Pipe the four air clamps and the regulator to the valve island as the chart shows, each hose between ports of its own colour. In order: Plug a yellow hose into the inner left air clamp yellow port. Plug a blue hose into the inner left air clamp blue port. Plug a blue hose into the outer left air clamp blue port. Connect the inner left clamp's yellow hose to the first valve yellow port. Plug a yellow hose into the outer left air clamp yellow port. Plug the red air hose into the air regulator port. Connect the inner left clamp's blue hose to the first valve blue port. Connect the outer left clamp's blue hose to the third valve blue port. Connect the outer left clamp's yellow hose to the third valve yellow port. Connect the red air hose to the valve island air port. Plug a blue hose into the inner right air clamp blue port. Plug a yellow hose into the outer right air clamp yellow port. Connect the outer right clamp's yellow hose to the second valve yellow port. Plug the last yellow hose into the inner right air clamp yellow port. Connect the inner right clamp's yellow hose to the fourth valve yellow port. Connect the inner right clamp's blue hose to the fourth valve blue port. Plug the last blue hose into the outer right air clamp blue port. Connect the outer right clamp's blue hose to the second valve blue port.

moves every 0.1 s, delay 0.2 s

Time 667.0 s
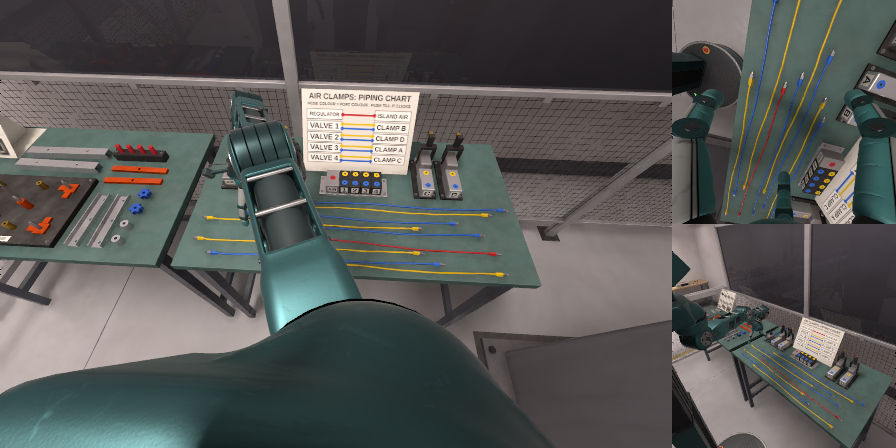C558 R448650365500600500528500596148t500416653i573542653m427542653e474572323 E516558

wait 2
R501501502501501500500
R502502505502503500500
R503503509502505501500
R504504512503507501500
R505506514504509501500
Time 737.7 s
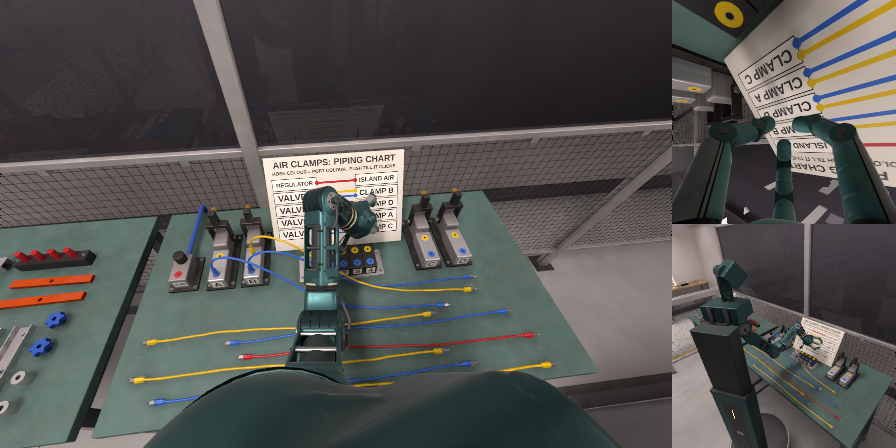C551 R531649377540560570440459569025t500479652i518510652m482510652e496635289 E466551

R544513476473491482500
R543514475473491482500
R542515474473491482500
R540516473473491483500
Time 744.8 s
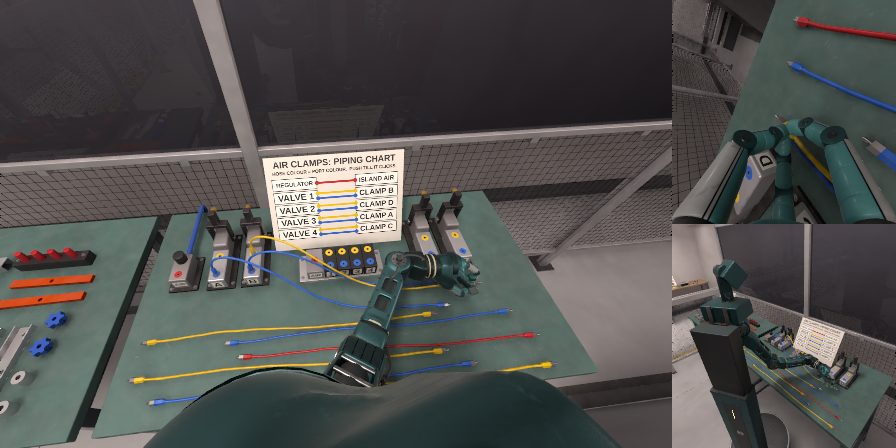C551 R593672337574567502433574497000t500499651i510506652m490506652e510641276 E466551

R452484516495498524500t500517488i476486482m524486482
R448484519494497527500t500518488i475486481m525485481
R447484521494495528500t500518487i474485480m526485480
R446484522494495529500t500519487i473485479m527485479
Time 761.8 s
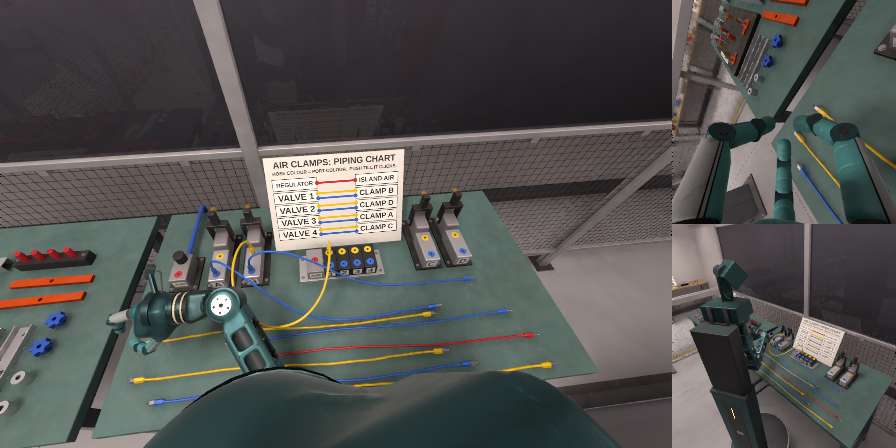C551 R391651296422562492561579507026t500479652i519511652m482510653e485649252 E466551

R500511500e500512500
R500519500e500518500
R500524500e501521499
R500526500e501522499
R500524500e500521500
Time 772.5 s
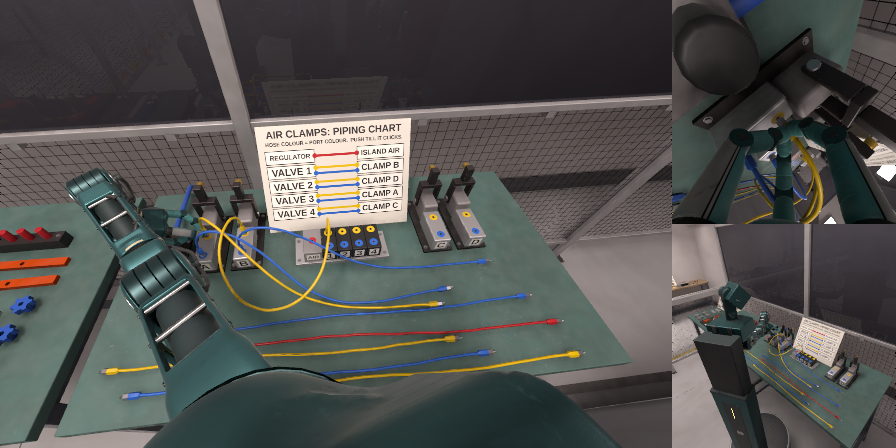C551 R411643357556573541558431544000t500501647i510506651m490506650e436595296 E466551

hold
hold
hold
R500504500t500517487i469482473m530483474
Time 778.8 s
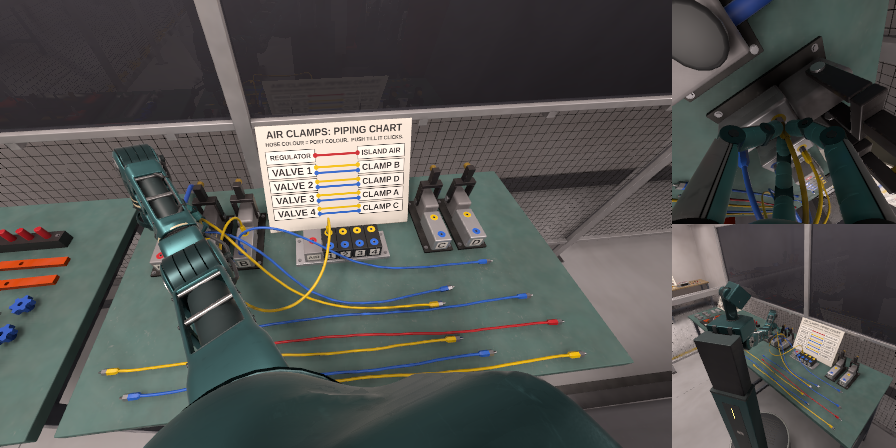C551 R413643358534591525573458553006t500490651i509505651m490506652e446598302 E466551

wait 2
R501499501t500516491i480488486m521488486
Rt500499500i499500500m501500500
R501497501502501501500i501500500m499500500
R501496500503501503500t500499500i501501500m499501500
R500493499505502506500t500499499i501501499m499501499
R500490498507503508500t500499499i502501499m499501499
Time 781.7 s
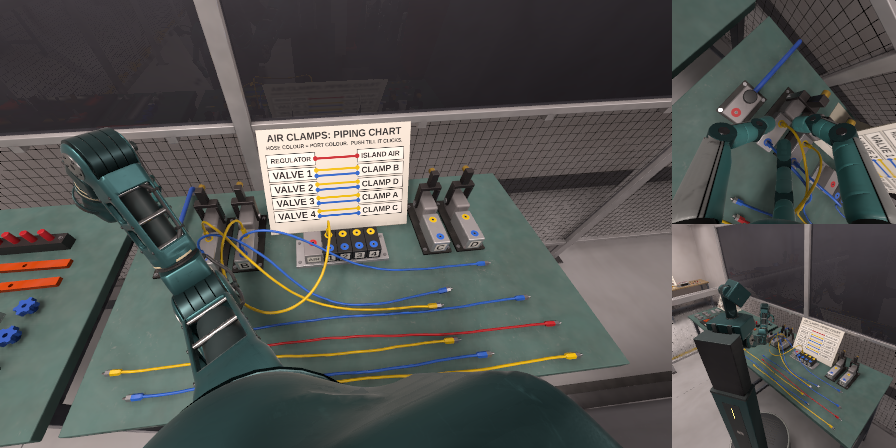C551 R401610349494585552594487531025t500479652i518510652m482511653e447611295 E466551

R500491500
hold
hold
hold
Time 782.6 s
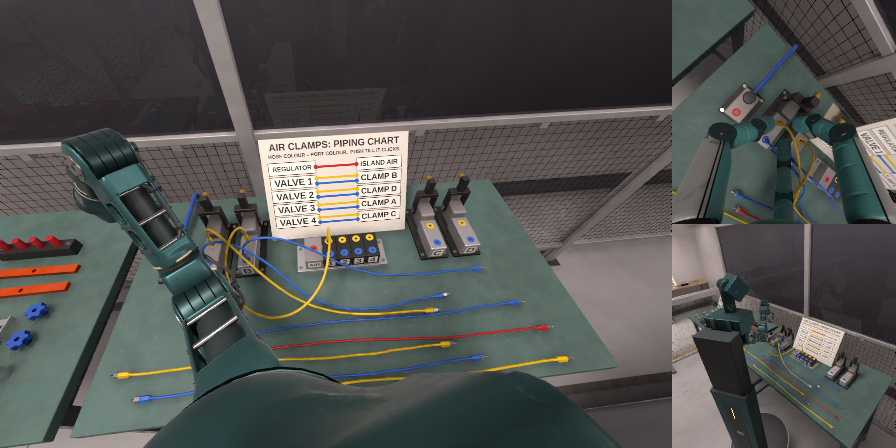C551 R401610349494585552594487532025t500479652i518510652m482511653e447612294 E466551

R517516471495501513500
R525520463492501517500
R532523457489500520500
R538522456486498522500
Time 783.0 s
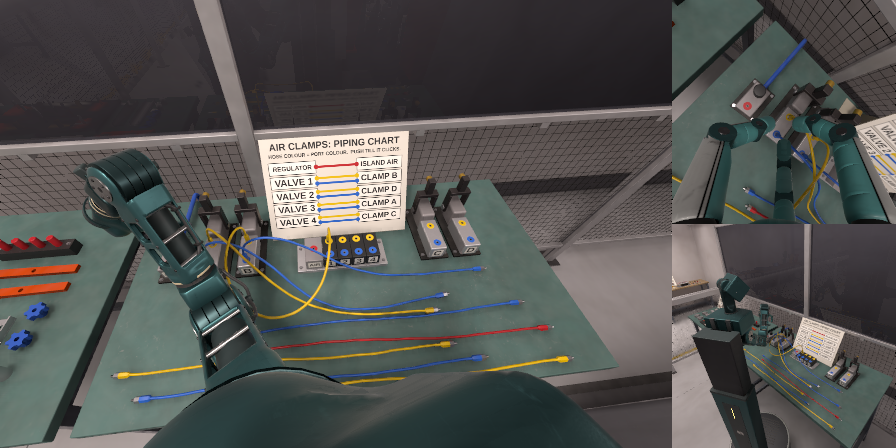C551 R408616337478586546595508530025t500479652i518510652m482511653e457625289 E466551

R542519457484497522500
R544516458482496521500
R546515459481496520500
R546514458481497519500
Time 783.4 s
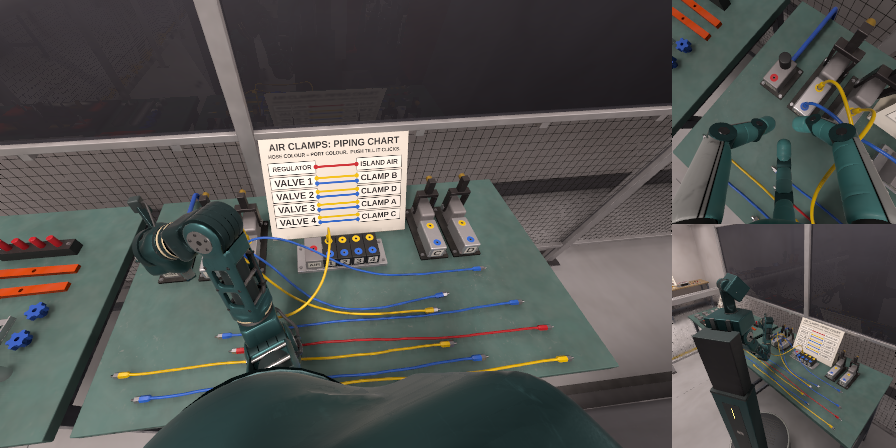C551 R422624320453583530587539529025t500479652i518510652m482511653e480641275 E466551

R545513458482499518500
R544515458483502516500
R541518459485505513500
R534523464488507509500
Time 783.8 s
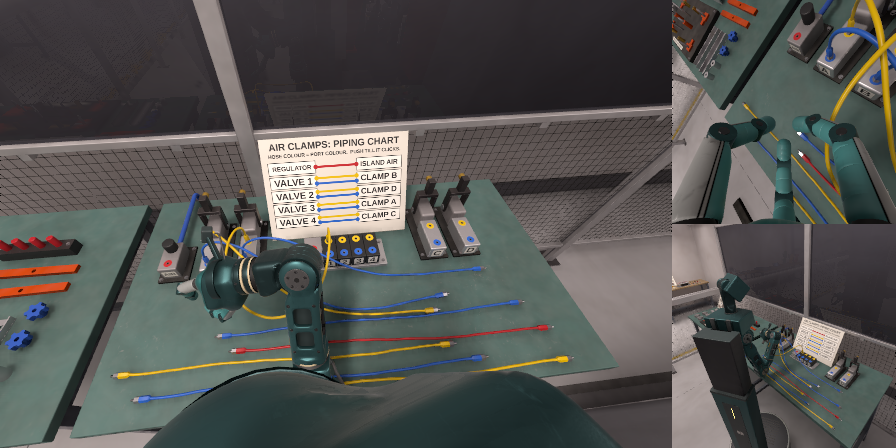C551 R441629301430571508571568517025t500479652i518510652m482511653e494650251 E466551

R526529472491507506500
R517536482494505503500
R509542492497503501500
R504542497
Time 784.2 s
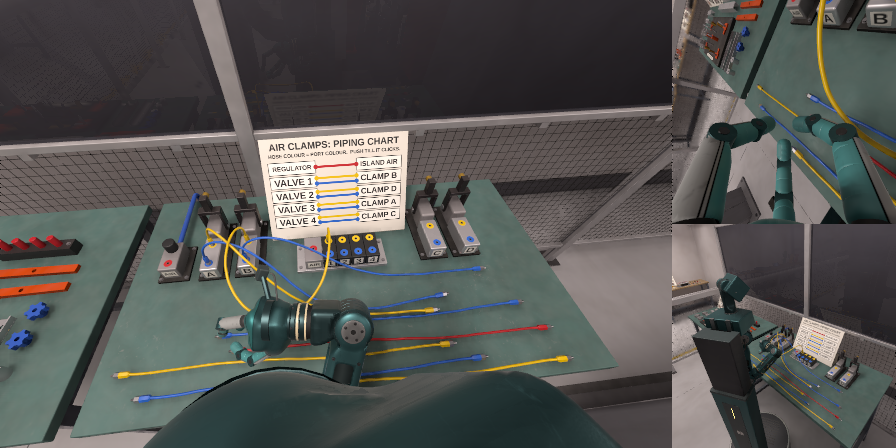C551 R454640287422562505562579499025t500479652i518510652m482511653e489649228 E466551

R501538499
R500528500
R500519500
R500510500
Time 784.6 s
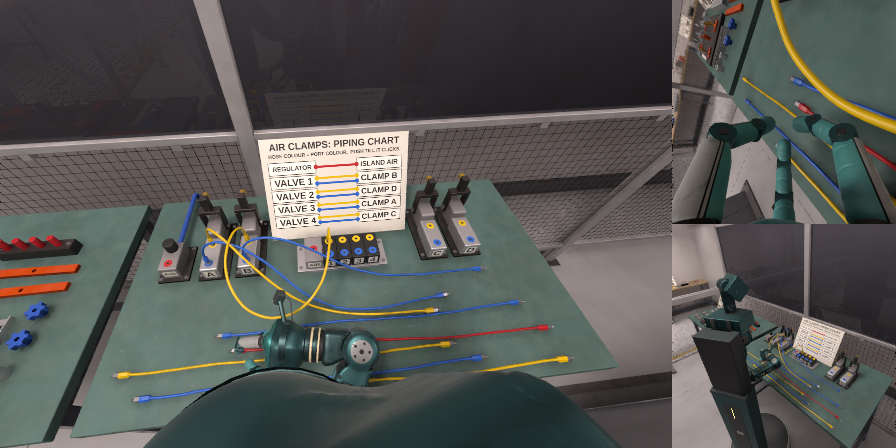C551 R455657286421561505561579497025t500479652i518510652m482511653e486648222 E466551

hold
hold
hold
hold
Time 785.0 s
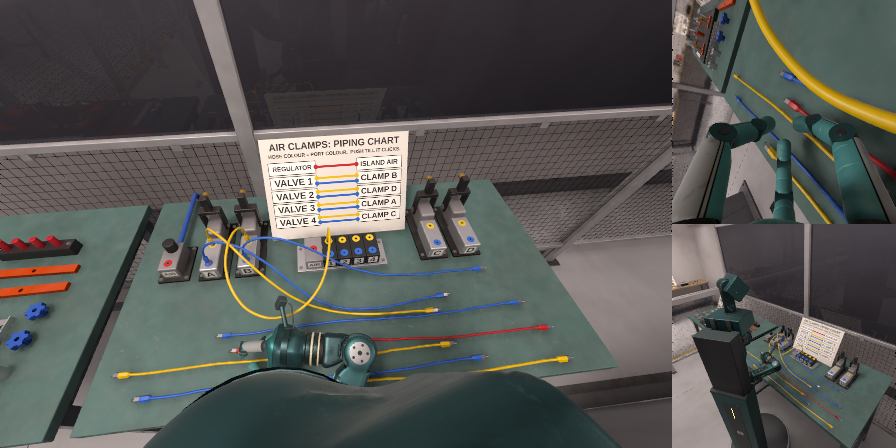C551 R455660285422562505562579497025t500479652i518510652m482511653e486648222 E466551

hold
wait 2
R496502503499498500500
R491504507499496500500
R484507512500494500500
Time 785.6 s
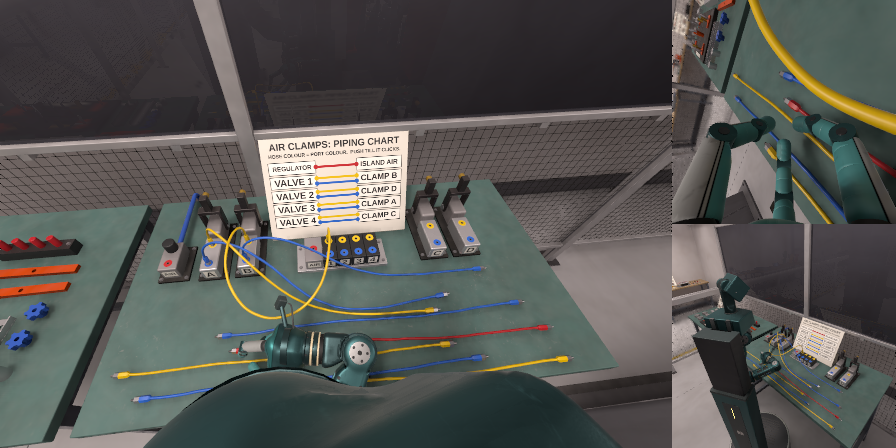C551 R455660286422562504562579497025t500479652i518510652m482511653e487648222 E466551

R480509514500492501500
R483510512500493501500
R489511508500496500500
R495510504
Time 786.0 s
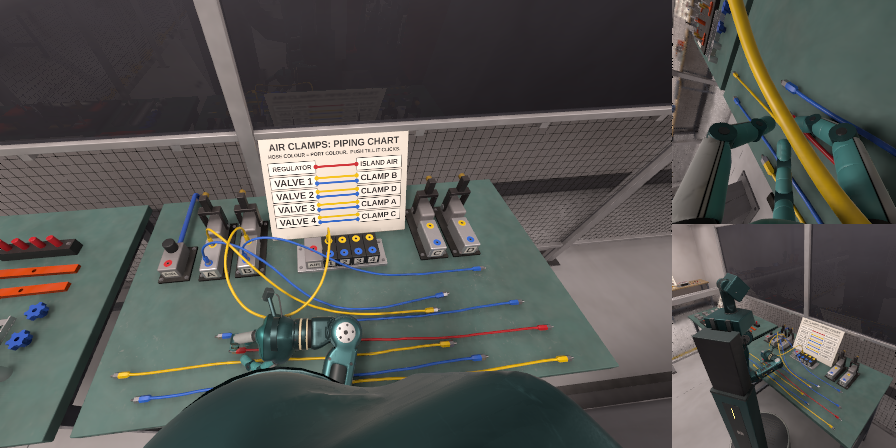C551 R447664291421561496561579503025t500479652i518510652m482511653e492650229 E466551

R499509501
R500508500500500500500
R500506500
hold
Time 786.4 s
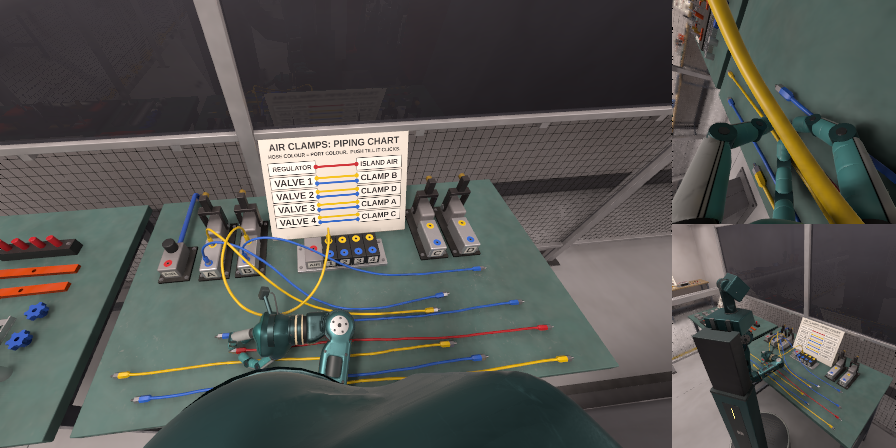C551 R446668292421561495561579504025t500479652i518510652m482510652e492650231 E466551

hold
Ri501501501
Rm498501501
Ri502501501
Rm497502501
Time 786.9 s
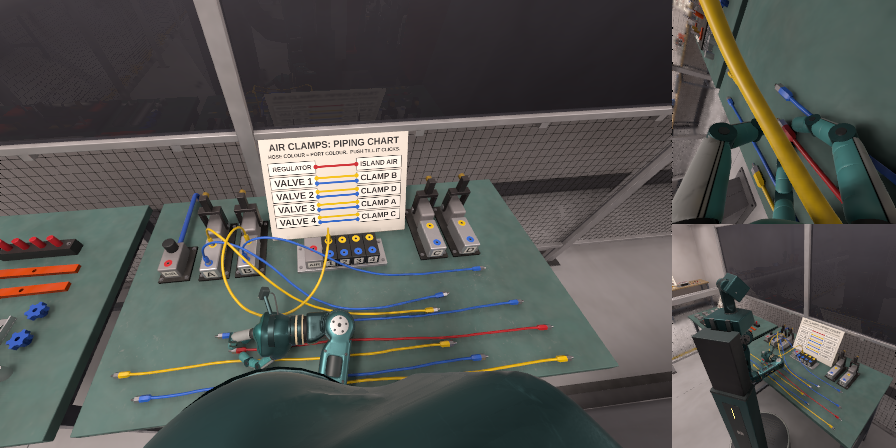C551 R446668292421562495561579504024t500479652i517510652m483510652e492650231 E466551

hold
Ri502501501
hold
Ri503502501m496502501
Rt500505500i496498500m503499501
hold
Rt500505500m503498500
Rt500505500i496497500m504498500
Rt500505500i496498500m504498500
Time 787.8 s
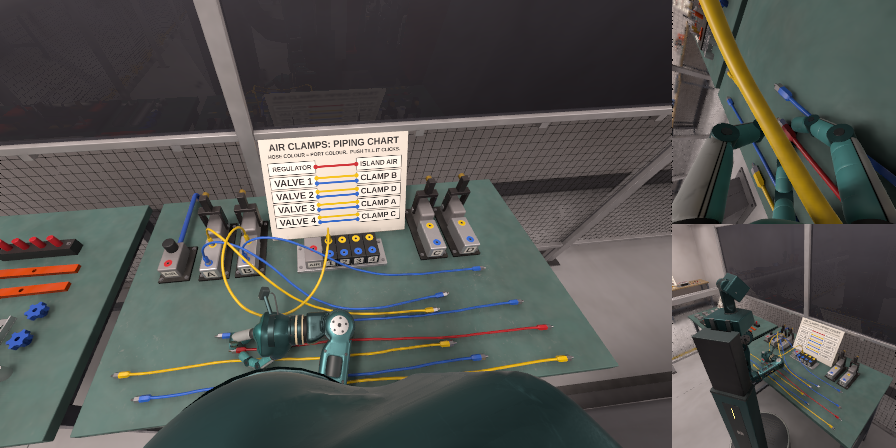C551 R446668292421562495562579504017t500483653i515508652m485508652e492650231 E466551

Rt500505500i496498500
Rt500505500i501500500m499501500
Rt500505500
Rt500505500
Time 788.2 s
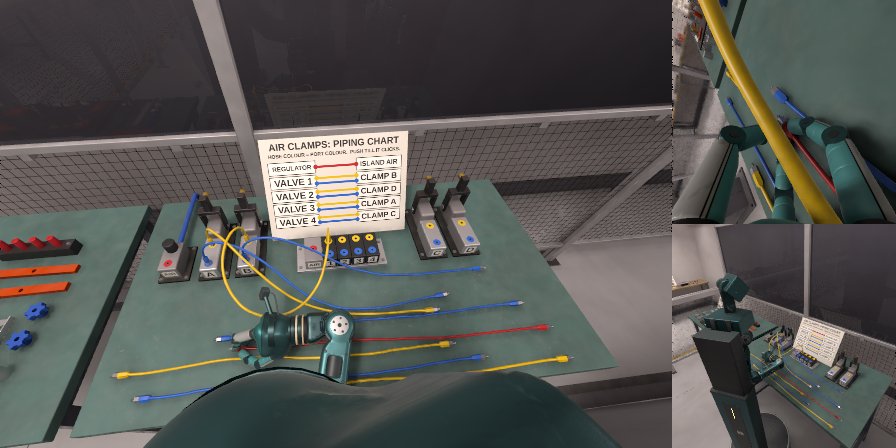C551 R446668292421562495562579504009t500489653i512507653m488507653e492650231 E466551

Rt500505500
Rt500505500
Rt500505500
Rt500508496i490494495m509495496
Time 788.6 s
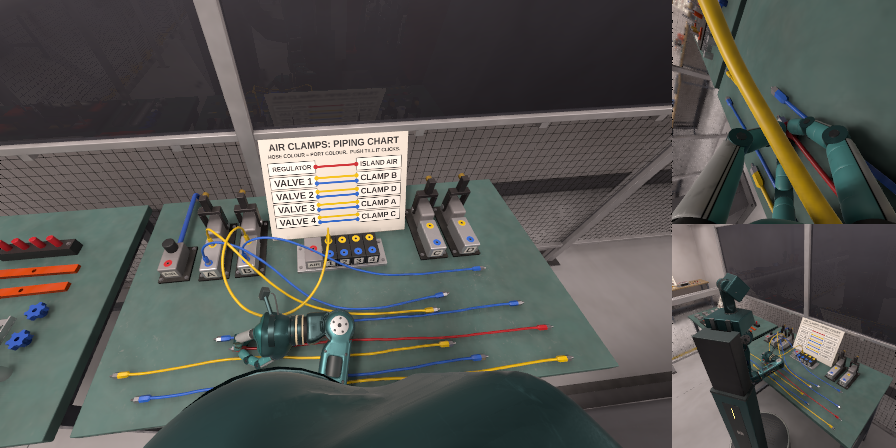C551 R446668292421562495562579504005t500495653i512507652m488507652e492650231 E466551

Rt500510494i486492493m513493494
Rt500505496i492495496m507496497
Ri493496497
R499501499t500506497m507496497
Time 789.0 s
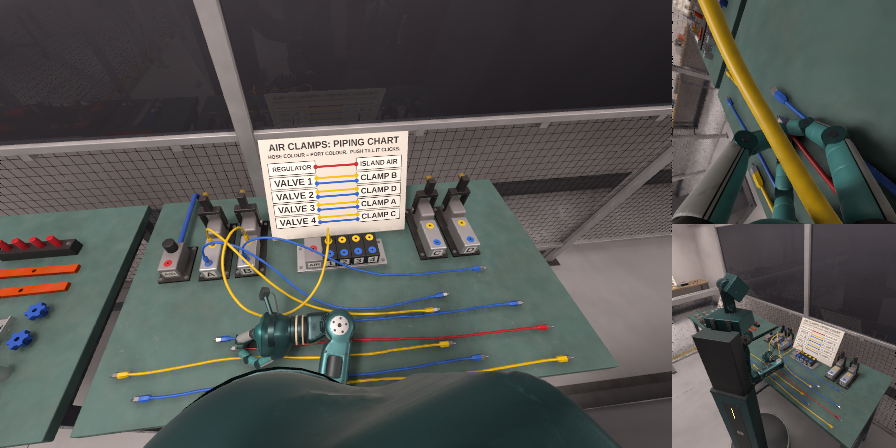C551 R446668292421562495561579504001t500498652i510506652m490506651e492650231 E466551

R499499499i491495496m508495496
R499496498t500507496i490494495m509495495
R500492496t500508495i489494494m510494494
R501488493t500509495i488493493m511493494
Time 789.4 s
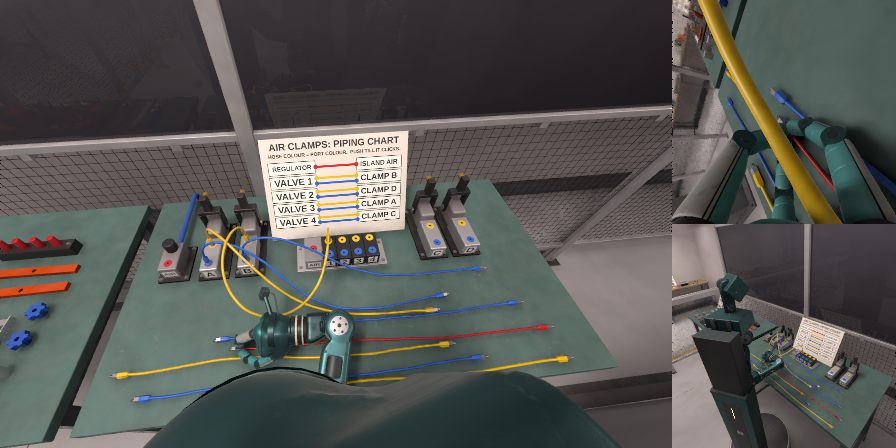C551 R446668292422562495562579504001t500498652i510506652m490506652e492650230 E466551

R502486489t500509495i487492493m512493493
R501487488t500510494i486492491m513492492
R500488492t500511493i485491490m514492491
R500491497t500512493i484491490m515491491
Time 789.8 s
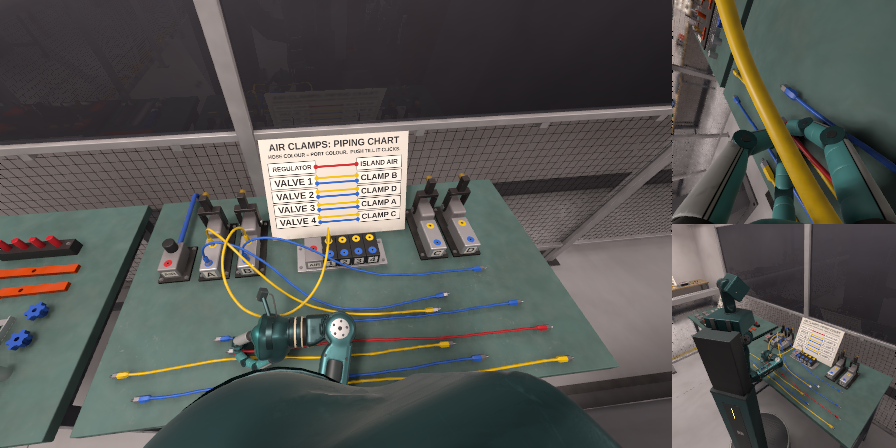C551 R447662288422562495562579504000t500498652i510506652m490506652e491649227 E466551

Ri483490489m516490490
Rt500513492i482490488m517490489
Rt500514491i481489487m518489488
Ri480489487m519489487
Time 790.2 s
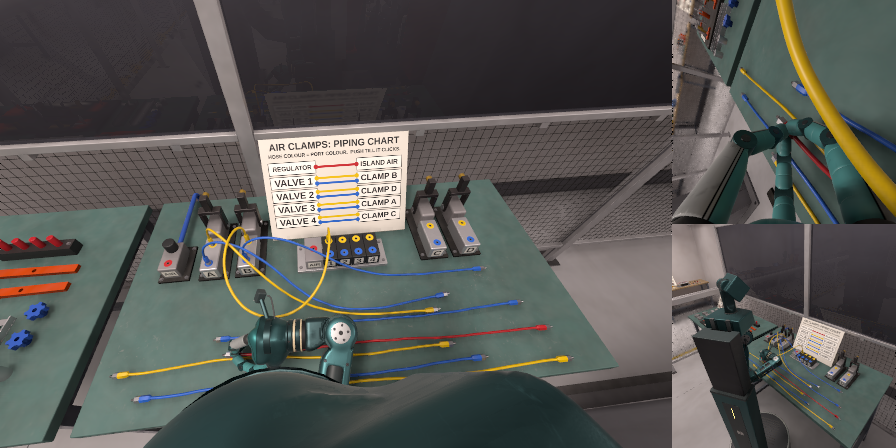C551 R447660287421562495562579503000t500499651i510506652m490506652e491649227 E466551

Rt500515490i479488485m520488486
Rt500516490i478487485m521488486
Rt500516489i477487484m522487484
Rt500517489i476486483m523487484
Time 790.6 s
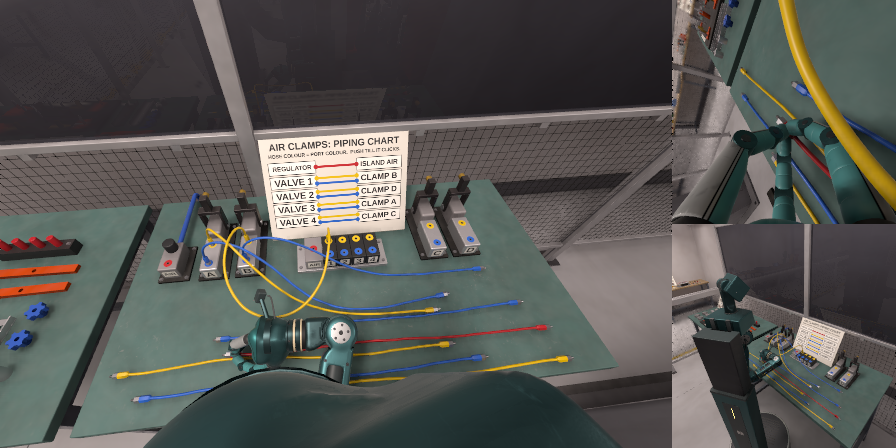C551 R447660287421562495562579504000t500499651i510506652m490506652e491649227 E466551

R499500500t500518488i476486482m524486483
R494500499i475485481m525486482
R487499499t500519487i474485480m526485481
R477499498t500519486i473484479m526485480
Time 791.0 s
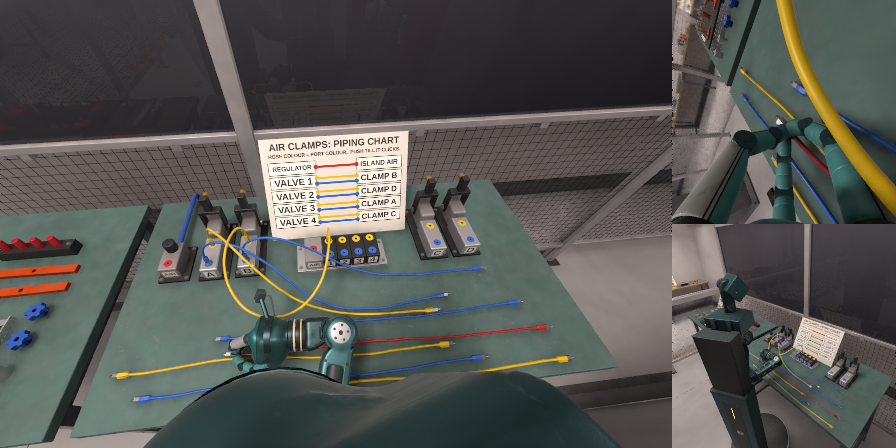C551 R446660287421562495562579503000t500500651i510506652m490506652e492649226 E466551

R466499497t500520486i472484478m527484479
R456499497t500521485i471483477m528484478
R450498497i471483476m529483477
R447498497t500522484i470483475m530483476
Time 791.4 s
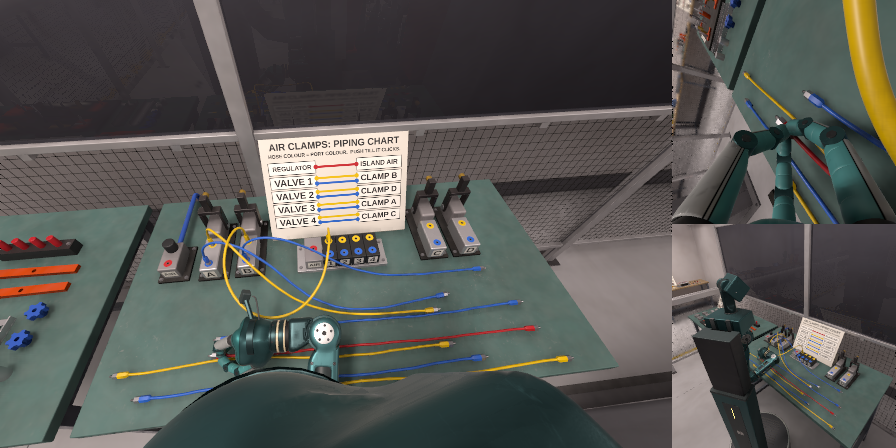C551 R432659286422562494562578504000t500500651i510506652m490506652e495649225 E466551

R446498496t500523483i469482474m530482475
R446498496i468482473m531482474
R445498496t500524482i467481472m532482473
R445498496t500525481i467481470m533481471
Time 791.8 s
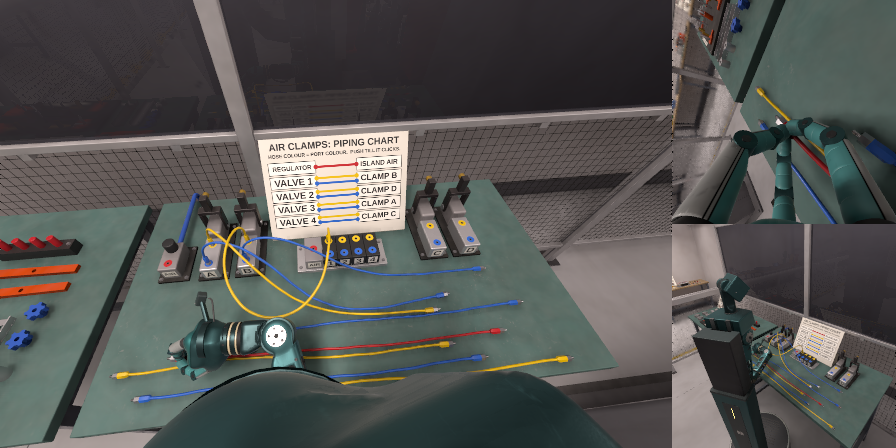C551 R408659284422562494562578504000t500500651i510506652m490506652e498650233 E466551

R446498496t500525480i466480469m533481470
R446498497i465480468m534480469
R445498497t500526479i465480467m535480468
R447498497t500527478i464479466m535480467
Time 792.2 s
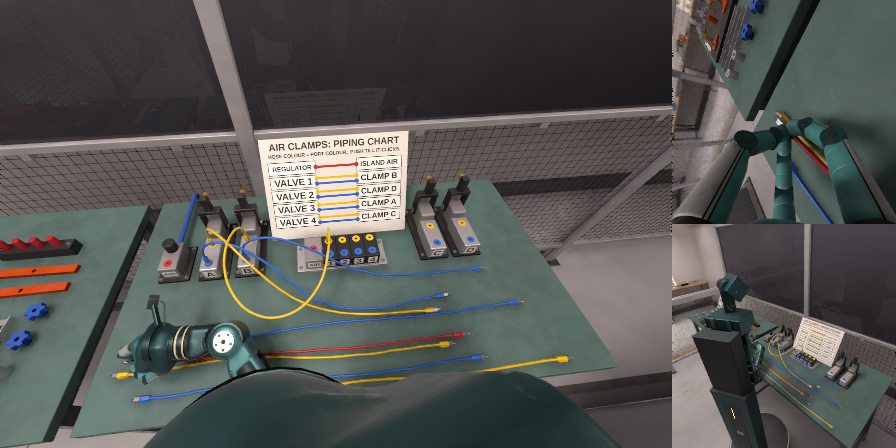C551 R388658283422562494562578504000t500500650i510506652m490506652e489650244 E466551

R450498499501499499500i463479465m536479466
R459498505505497496500
R470499513508494492500
R484499522512491486500
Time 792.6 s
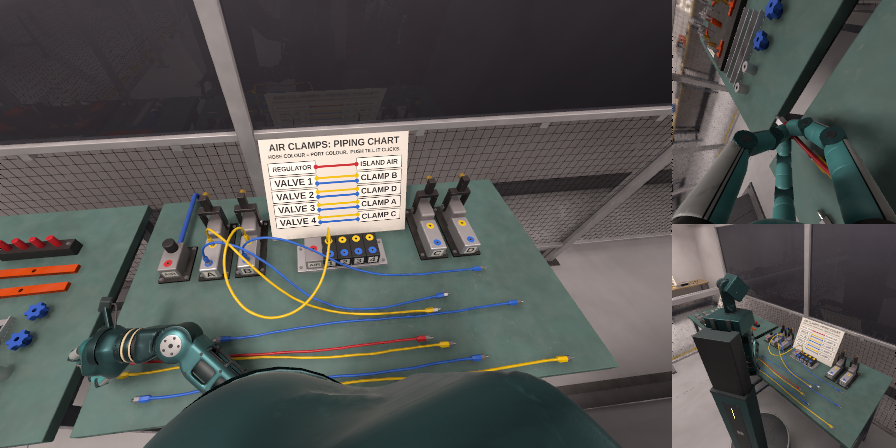C551 R366658282423563494563577506000t500500650i510506652m490506652e474647252 E466551

R496498530515488481500
R504496534518487478500
R508493536519486476500
R510490536519486475500
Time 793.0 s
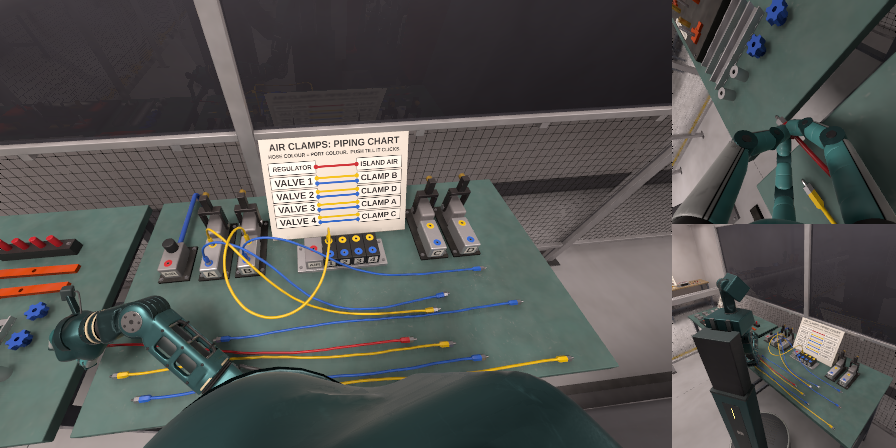C551 R361658293440580498576558529000t500501650i510506652m490506652e459639264 E466551

R511487537519486475500
R511485535519486475500
R512483534519486475500
R514484534518486474500
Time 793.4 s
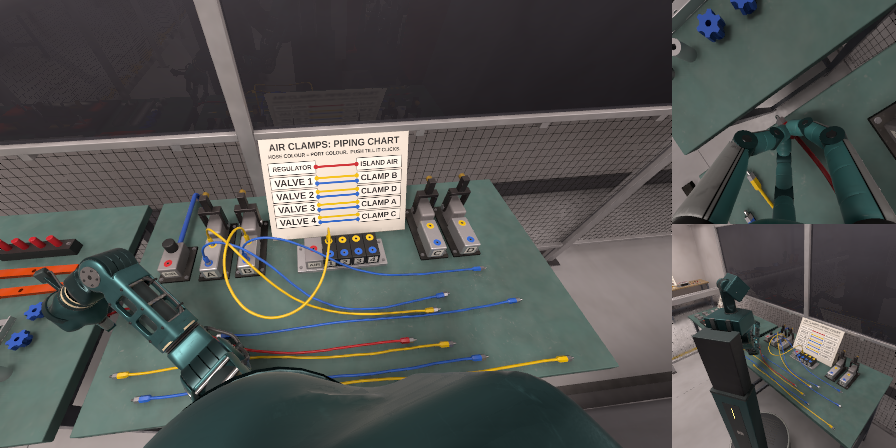C551 R366654309471595514580516557000t500501650i510506652m490506652e445625276 E466551

R516486534518486474500
R518489533517486474500
R521493532517487474500
R522497530515488476500
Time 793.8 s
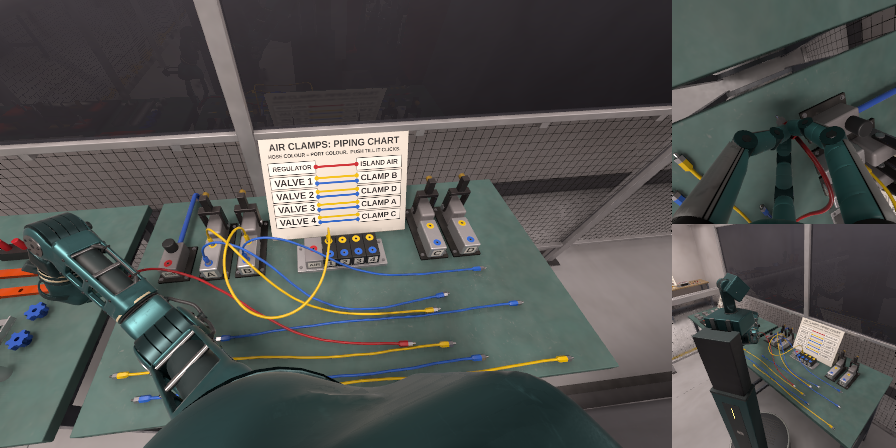C551 R375647326506592540560465572000t500501650i510506652m490506652e434610281 E466551

R522501526512490479500
R517503519509493484500
R512503512506495490500
R506502506503497495500
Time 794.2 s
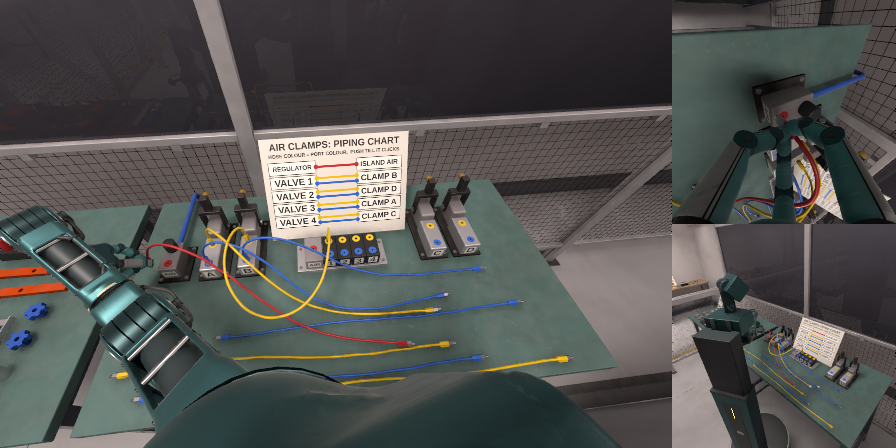C551 R385646338525578557534437570000t500501650i510506652m490506652e430604282 E466551

hold
hold
hold
hold
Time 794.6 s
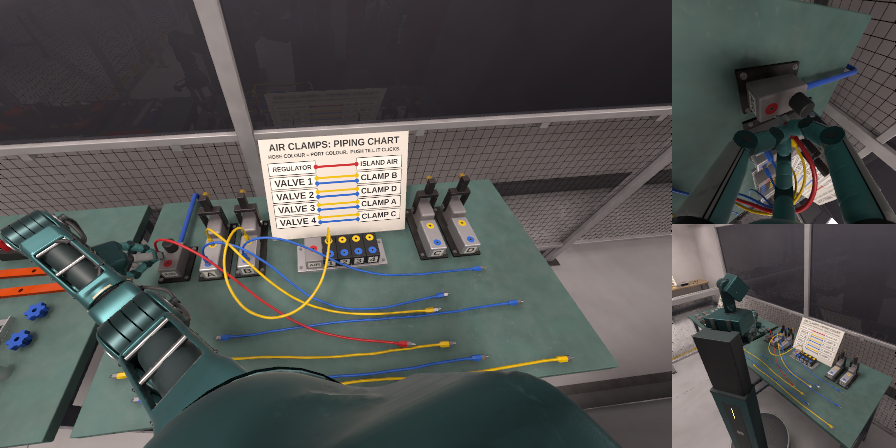C551 R386647340527575560529434569000t500501650i510506652m490506652e430604282 E466551

hold
hold
hold
hold
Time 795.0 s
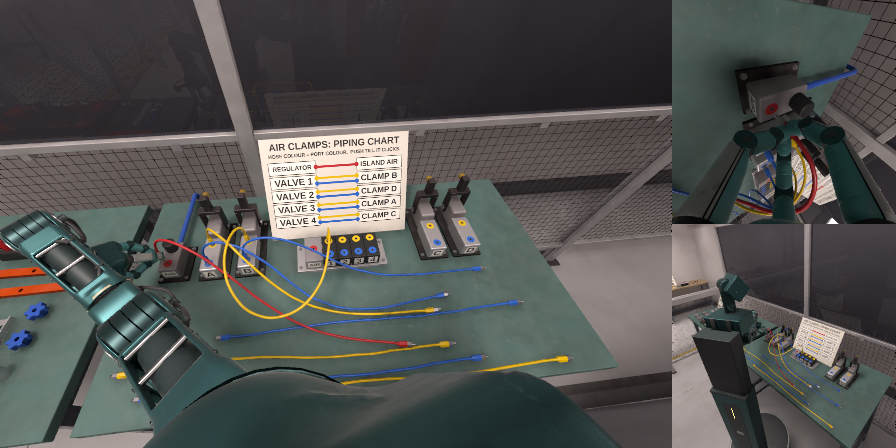C551 R386647340527575560530434569000t500501650i510506652m490506652e430604282 E466551

R500502500502500499500
R500505499504500498500
R500507499504499497500
R500508499504499497500
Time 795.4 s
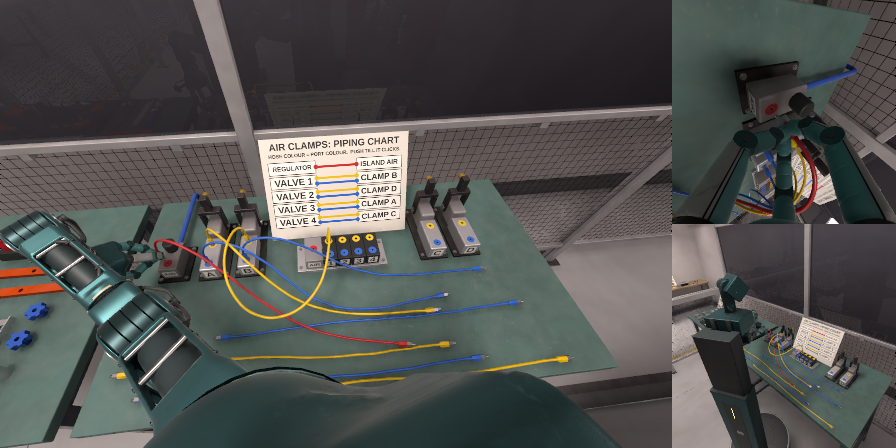C551 R386647340528574561529433568000t500501650i510506652m490506652e430604281 E466551

R500509500
R500509500
R500507500501500500500
R500507499
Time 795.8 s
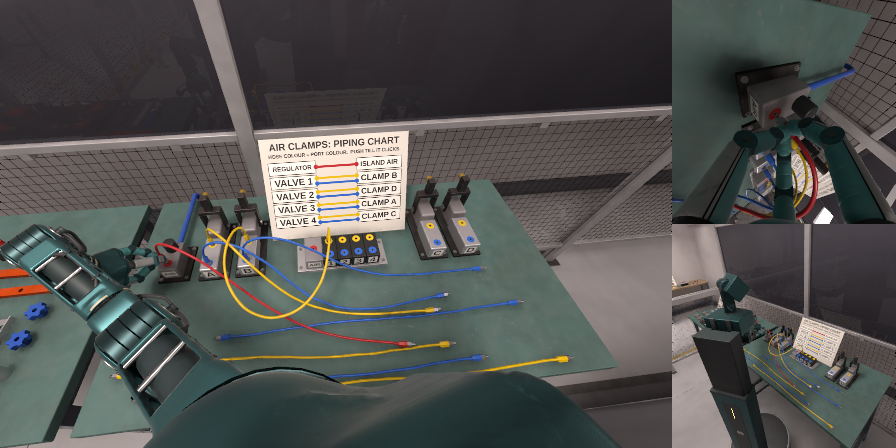C551 R386651340529570565526429565000t500501650i510506652m490506652e430605279 E466551

R500508500
R500508500
hold
hold
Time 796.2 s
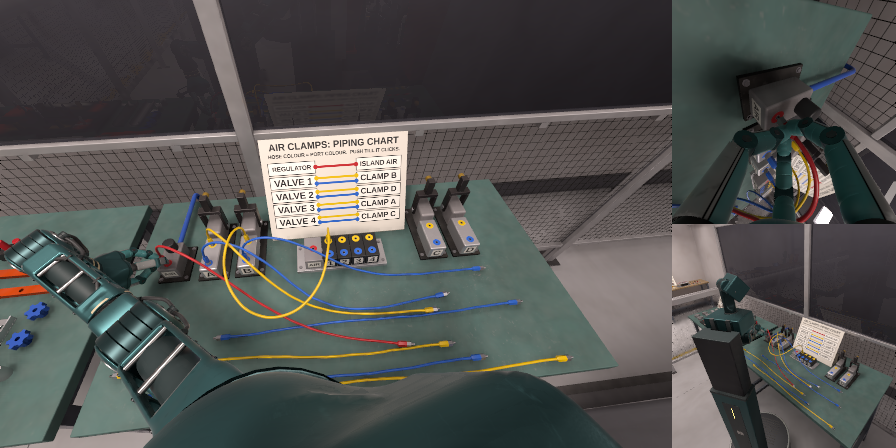C551 R385652340529569566526428564000t500501650i510506652m490506651e429606279 E466551

hold
R501506501
hold
hold
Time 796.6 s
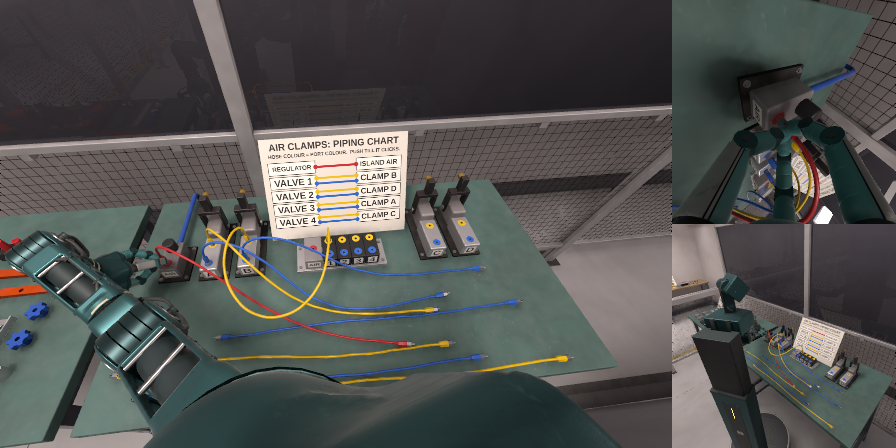C551 R385652340529569566526428564000t500501650i510506652m490506651e429606279 E466551

R500503500
R501501500498500500500t500517486i470483475m529483476
R501500501496500501500t500498497i488493491m511493492
R501499503494500503500t500482502i505503500m495503500
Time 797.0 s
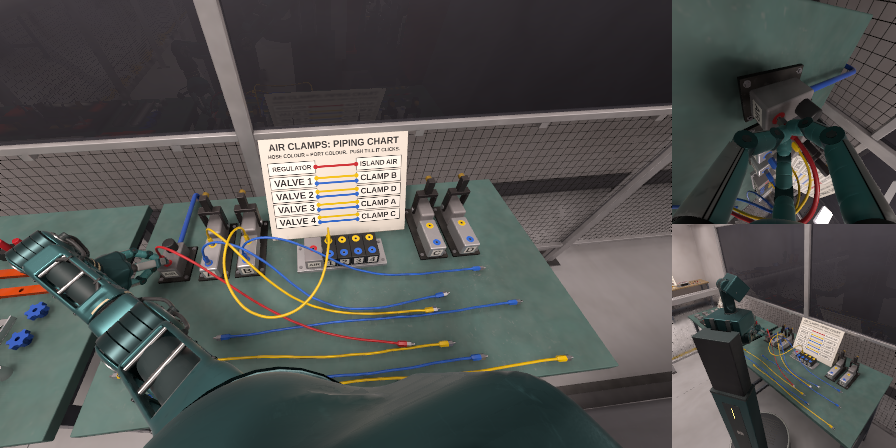C551 R386652340529569566526428564000t500501650i510506652m490506651e429606279 E466551

R502499505490501505500t500480503i508504501m492504501
R503497507486501506500i509505502m491505502
R503496508485501507500i506504502m492504502
R503496507485501508500i502501500m497502501
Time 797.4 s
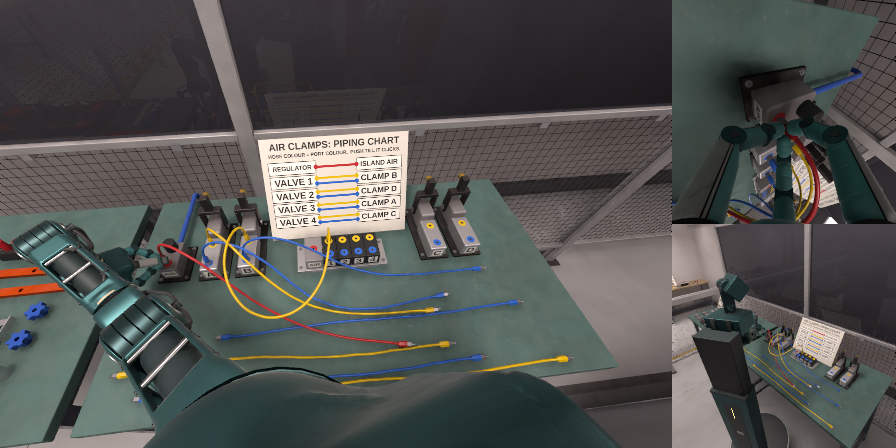C551 R386652341526578557530437572016t500484652i514508652m486508651e431603285 E466551

R502497505488501506500m501500500
R502497504492501504500
hold
hold
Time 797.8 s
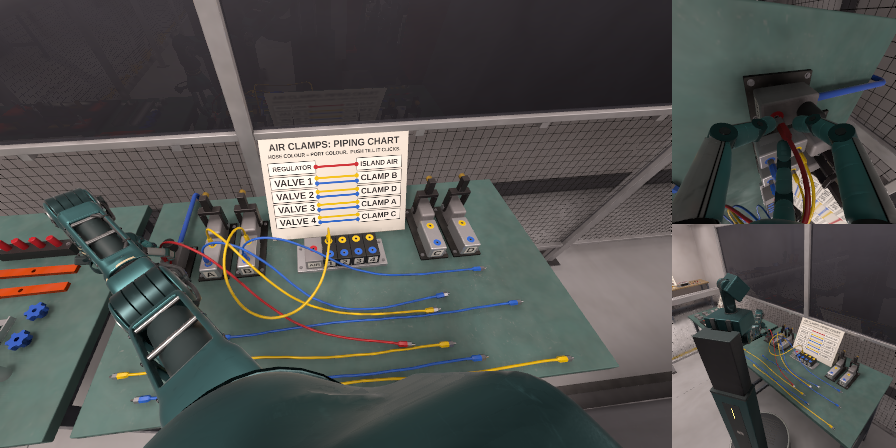C551 R387651343518590540537456582024t500480652i517510652m482510653e433597291 E466551

hold
hold
hold
hold
hold
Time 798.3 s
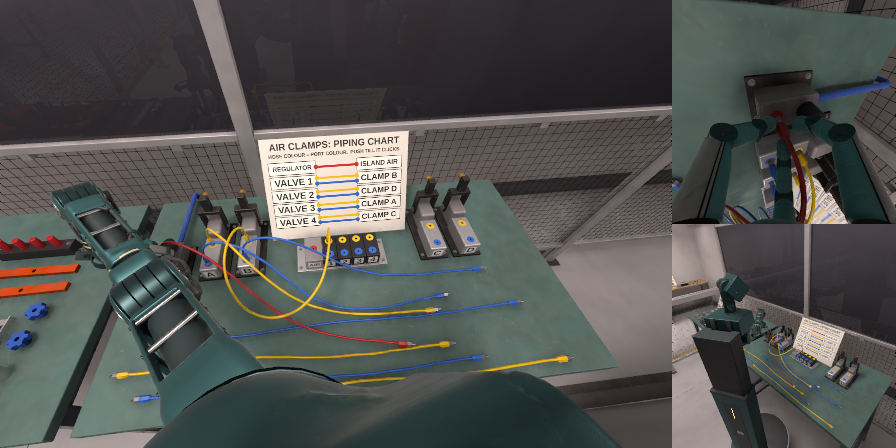C551 R387651343518590539537457582024t500480652i517510652m483510652e433596292 E466551

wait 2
Rt500505500i496498500m504498500
R501500500
Rt500505500m504497500
Rt500505500i496498500m505497500
Rt500505500i496498500
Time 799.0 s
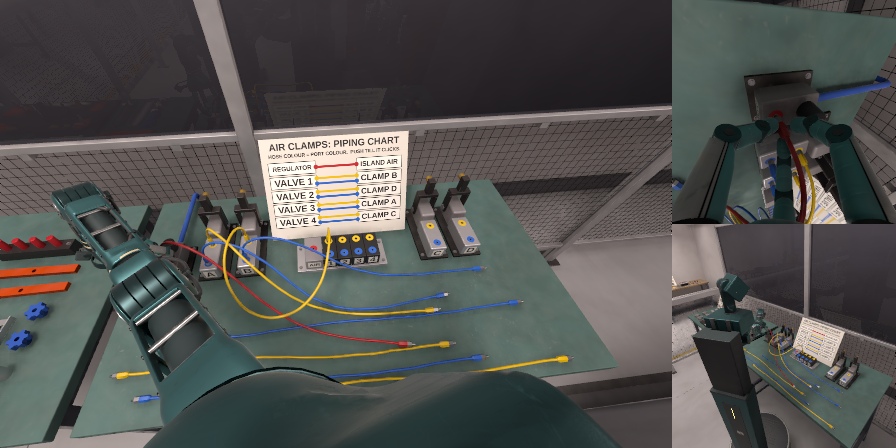C551 R388651343518590539537457582016t500485652i514508652m486508653e434597292 E466551

Rt500501500i496498500m501500500
R499502501t500499499i496498500
R499504501t500507497i493496496m509495495
R499508501t500520489i479488485m525485483
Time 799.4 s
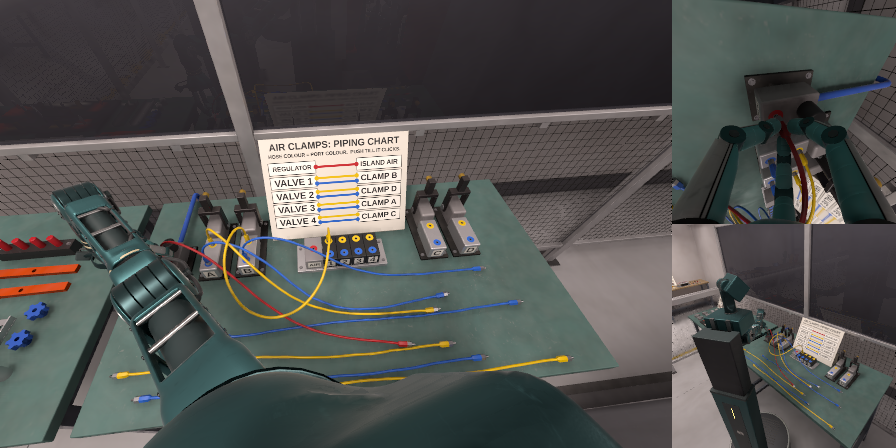C551 R387651343518590539537457582012t500486653i511506653m486508653e433596292 E466551

R499511501t500530481i468482471m537479469
R500513501t500531478i465480466m539477463
R501514502t500530479i465480467m538478464
Rt500529480m538478465
